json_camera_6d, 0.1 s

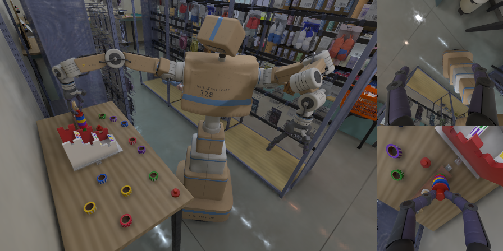R -624 -81 1072, -4 79 61, -20 59 -78, 11, tips 0 -14 146, 0 14 146. L 412 101 793, -5 80 60, -100 -9 4, 126, tips 0 75 146, 0 -74 147. Base. Camera 772, 5 -80 -60
{"right": {"position": [-0.624, -0.081, 1.072], "rotation": [0.978, 0.157, -0.134, -0.202, 0.587, -0.784], "gripper": 0.011, "thumb": [0.000, -0.014, 0.146], "index": [0.000, 0.014, 0.146]}, "left": {"position": [0.412, 0.101, 0.793], "rotation": [-0.084, 0.597, -0.798, -0.995, -0.087, 0.039], "gripper": 0.126, "thumb": [0.000, 0.075, 0.146], "index": [0.000, -0.074, 0.147]}, "base": [0.000, 0.000, 0.000]}

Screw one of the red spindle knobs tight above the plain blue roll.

{"right": {"position": [-0.624, -0.078, 1.074], "rotation": [0.758, 0.421, -0.498, -0.651, 0.432, -0.624], "gripper": 0.000, "thumb": [0.000, 0.006, 0.136], "index": [0.000, -0.016, 0.130]}, "left": {"position": [0.412, 0.102, 0.792], "rotation": [-0.084, 0.599, -0.797, -0.995, -0.087, 0.039], "gripper": 0.126, "thumb": [0.000, 0.075, 0.146], "index": [0.000, -0.074, 0.147]}, "base": [0.000, 0.000, 0.000]}
